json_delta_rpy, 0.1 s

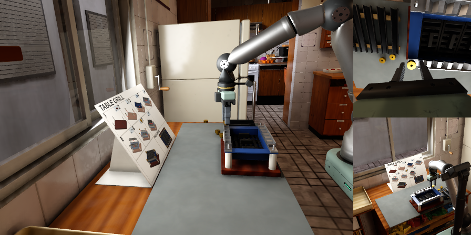R 532 -52 124, 0 0 -100, -16 99 0, 38. Base. Camera 568 865 410, 17 -94 -29, -98 -17 -5

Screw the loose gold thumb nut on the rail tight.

{"arm": {"position": {"x": 0.2, "y": -0.2, "z": 0.4}, "rotation": {"roll": 0.0, "pitch": 0.0, "yaw": 10.1}}}
